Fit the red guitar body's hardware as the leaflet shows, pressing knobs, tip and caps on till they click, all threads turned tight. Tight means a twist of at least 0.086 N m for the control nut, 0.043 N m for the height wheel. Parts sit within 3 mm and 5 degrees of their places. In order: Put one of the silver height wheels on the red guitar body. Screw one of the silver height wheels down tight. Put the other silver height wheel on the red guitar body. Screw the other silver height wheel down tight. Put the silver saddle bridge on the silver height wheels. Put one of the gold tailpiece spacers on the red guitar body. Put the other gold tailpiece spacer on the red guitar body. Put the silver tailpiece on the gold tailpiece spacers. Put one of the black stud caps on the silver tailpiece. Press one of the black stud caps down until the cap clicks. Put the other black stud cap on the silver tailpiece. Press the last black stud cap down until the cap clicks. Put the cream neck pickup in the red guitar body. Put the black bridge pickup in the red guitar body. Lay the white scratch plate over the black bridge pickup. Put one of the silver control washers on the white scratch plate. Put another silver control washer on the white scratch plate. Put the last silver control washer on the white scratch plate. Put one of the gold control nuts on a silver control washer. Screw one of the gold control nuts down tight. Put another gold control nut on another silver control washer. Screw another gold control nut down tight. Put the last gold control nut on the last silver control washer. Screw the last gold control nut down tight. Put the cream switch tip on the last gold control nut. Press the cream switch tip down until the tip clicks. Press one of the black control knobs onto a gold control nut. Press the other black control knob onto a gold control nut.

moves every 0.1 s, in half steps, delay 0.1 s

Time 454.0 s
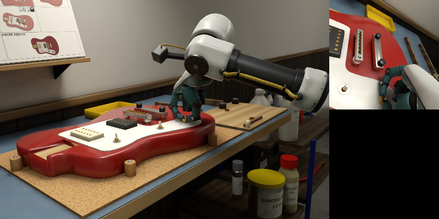C514 R514547425500600500469500595000t510537606i525555608m506545570r490542562l478541556e591523367

Rt506504498i496496498
Rt507504497
Rt507504497i497496497
Rt506505497i497496497
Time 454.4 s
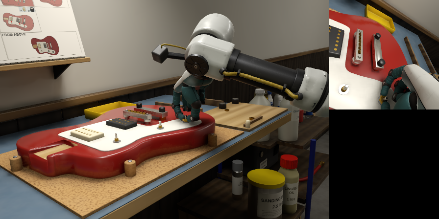C514 R515547425500600500469500595001t514535606i521557609m506545570r490542562l478541556e591523367

Rt505505497
Rt503499500i499501500
Rt502498500i500503500
Rt501497500i499505500
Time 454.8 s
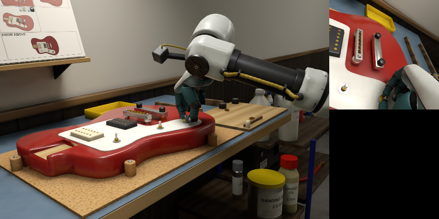C514 R515548425500600500469500595003t518534606i518559609m506545570r490542562l478541556e591523367

Rt499498500i500503500
Rt495499500i505501500
Rt491501500i509498500
Rt490502500i510496500
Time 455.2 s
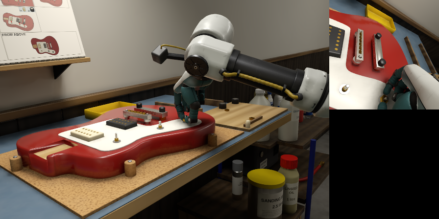C514 R514548425500600500469500595007t515531606i521562609m506545570r490542562l478541556e591523367

Rt493503500i505496500
Rt499505499i500494498
Rt503507499i496493498
Rt505508498i495492497
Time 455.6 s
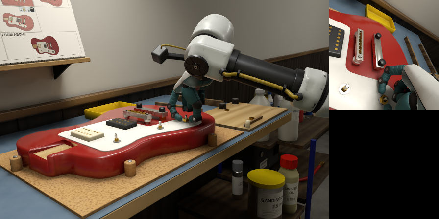C514 R514548425500600500469500595001t508535606i527556608m506545570r490542562l478541556e591523367

Rt505505499i496495499
Rt505504498i497496498
Rt506503498
Rt506504498i497496497
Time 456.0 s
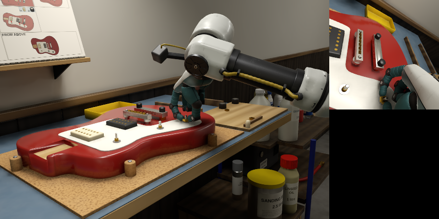C514 R514547425500600500469500595000t510536606i525556609m506545570r490542562l478541556e591523367

Rt507504498i497496497
Rt507505497i496496497
Rt506505497
Rt506505497i498495497
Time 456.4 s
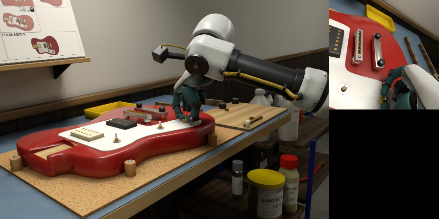C514 R515548425500600500469500595002t515535606i521557609m506545570r490542562l478541556e591523367

hold
Rt502499500i499502500
Rt502497500i499505500
Rt500497500
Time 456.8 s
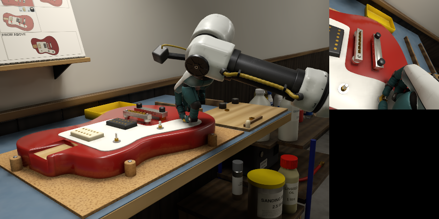C514 R515548425500600500469500595004t518533606i518559609m506545570r490542562l478541556e591523367

Rt497498500i503503500
Rt492500500i507500500
Rt489502500i509497500
Rt491503500i507495500
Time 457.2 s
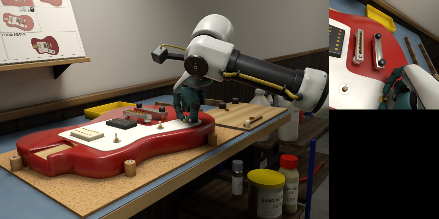C514 R514548425500600500469500595007t513531606i523562609m506545570r490542562l478541556e591523367

Rt497504499i503495499
Rt503506499i498493498
Rt505508498i495492497
Rt506506499
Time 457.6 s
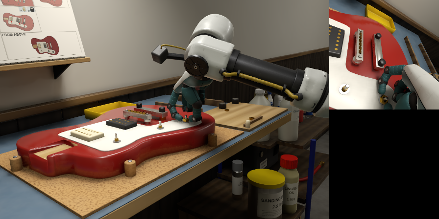C514 R514548425500600500469500595000t508535606i528556608m506545570r490542562l478541556e591523367

Ri497496498
R500498498t505504498i497496498
Rt506504498
Rt506504497i496496497
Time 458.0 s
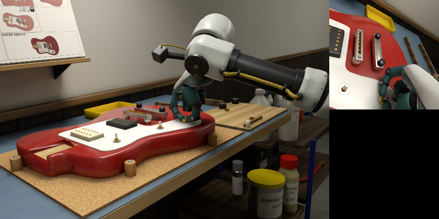C514 R514547425500600500469500595000t510536606i525556608m506545570r490542562l478541556e591523367

Rt507504497
Rt507505497i496496497
Rt506505497
Rt505505497i499495498
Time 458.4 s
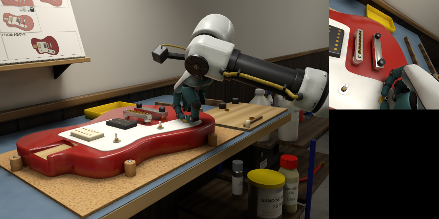C514 R515548425500600500469500595002t516534606i520558608m506545570r490542562l478541556e591523367

Rt502499500i499501500
Rt502498500i499504500
Rt502497500i499505500
Rt499498500i501503500
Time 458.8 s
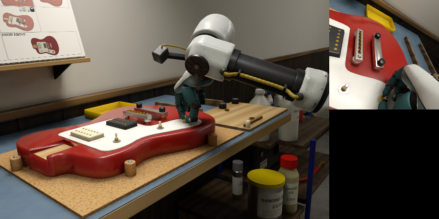C514 R515548425500600500469500595005t518533606i518560608m506545570r490542562l478541556e591523367

Rt494499500i506501500
Rt490501500i509498500
Rt490502500i509496500
Rt494503499i504495499
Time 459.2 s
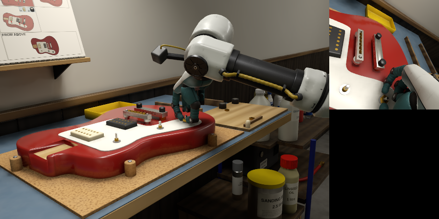C514 R514548425500600500469500595007t511532606i525561609m506545570r490542562l478541556e591523367

Rt500505499i499494498
Rt504508499i496492498
Rt505508499i496493498
Rt506505499
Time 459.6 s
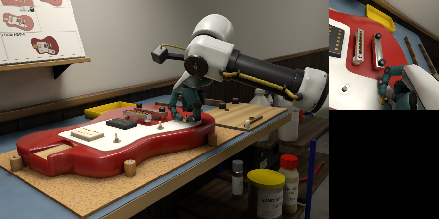C514 R514548425500600500469500595000t508536606i526555608m506545570r490542562l478541556e591523367

Ri497496498
Rt506504498i496497498
Rt506504497i496497497
Rt506504497i496496497
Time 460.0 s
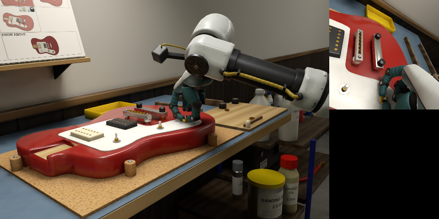C514 R514547425500600500469500595000t511535607i524556609m506545570r490542562l478541556e591523367

Rt507505497i497496497
Ri497496497
Rt505505497i498495498
hold
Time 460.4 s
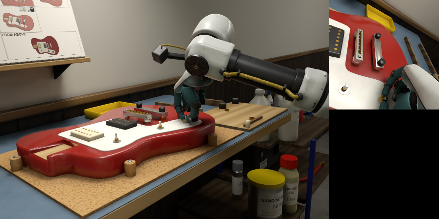C514 R515548425500600500469500595002t516534606i520558608m506545570r490542562l478541556e591523367

Rt502499500i500502500
Rt502497500i500505500
Rt500497500
Rt496498500i504502500
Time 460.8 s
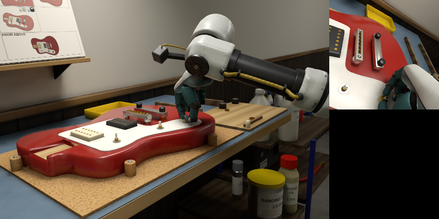C514 R514548425500600500469500595006t519532606i518561608m506545570r490542562l478541556e591523367

Rt491501500i508499500
Rt489502500i509497500
Rt492503500i506496500
Rt498504499i501495499
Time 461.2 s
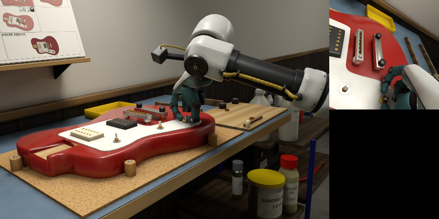C514 R514548425500600500469500595005t509532606i527560609m506545570r490542562l478541556e591523367

Rt503507499i497493498
Rt505508498i495492497
Rt506505499
Ri497496498
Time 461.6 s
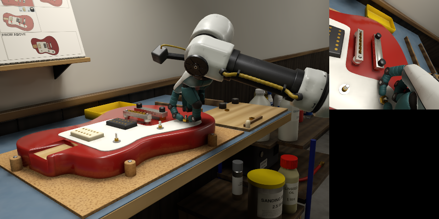C514 R514548425500600500469500595000t508537606i526555608m506545570r490542562l478541556e591523367

Rt506504498
Rt506504498i497496498
Rt506504497i496496497
Rt506504497
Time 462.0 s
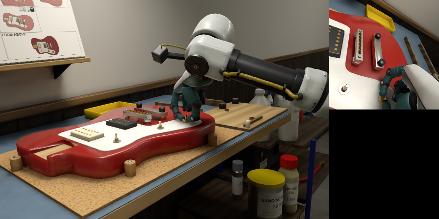C514 R514547425500600500469500595000t512535607i524556608m506545570r490542562l478541556e591523367

Rt507505497i497496497
hold
Ri499495498
Rt502499500i499501500
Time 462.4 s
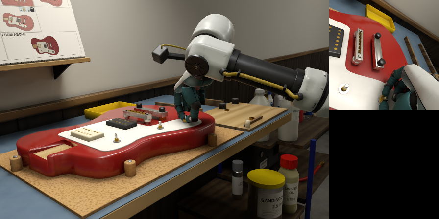C514 R515548425500600500469500595002t517534606i519558608m506545570r490542562l478541556e591523367

Rt502498499i499504500
Rt501497500i499505500
Rt498498500i502503500
Rt493500500i506500500
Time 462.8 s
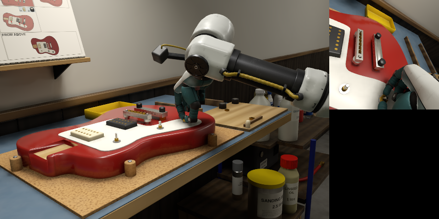C514 R514548425500600500469500595007t518532606i518562608m506545570r490542562l478541556e591523367

Rt490502500i510497500
Rt490502500i508496500
Rt496503500i504495499
Rt501506499i498494498
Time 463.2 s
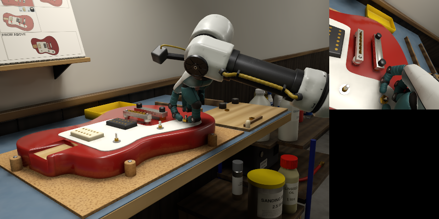C514 R514548425500600500469500595004t507533606i528559609m506545570r490542562l478541556e591523367

Rt505508498i495492497
Rt506506499
hold
Rt506504498i497496498
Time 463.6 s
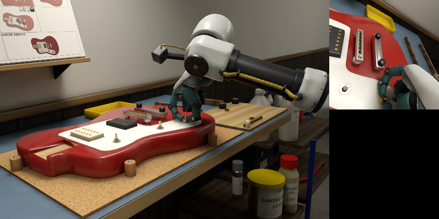C514 R514548425500600500469500595000t509536606i526555608m506545570r490542562l478541556e591523367

hold
Rt506504497i496496497
Rt506505497i496496497
Rt507505497i496496497
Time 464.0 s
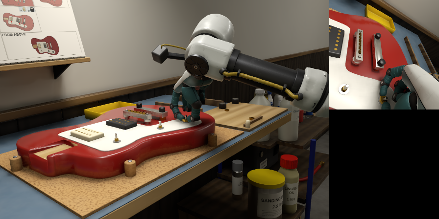C514 R514548425500600500469500595001t512535607i524556608m506545570r490542562l478541556e591523367

hold
Rt505505497i499495498
Rt503499500i499501500
Rt502498499i499503500
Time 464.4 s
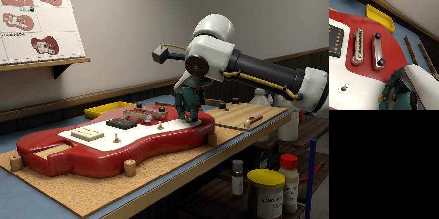C514 R515548425500600500469500595002t517534606i519558608m506545570r490542562l478541556e591523367

Rt502497500i499505500
Rt499498500i500504500
Rt495499500i505502500
Rt490501500i508498500
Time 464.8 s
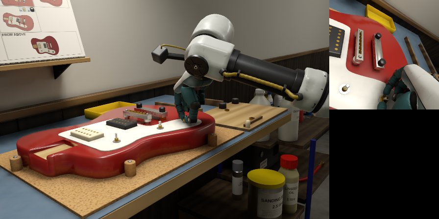C514 R514548425500600500469500595008t518531606i518563609m506545570r490542562l478541556e591523367

Rt489502500i509496500
Rt493503500i505495500
Rt499505500i500494499
Rt504507499i497493498
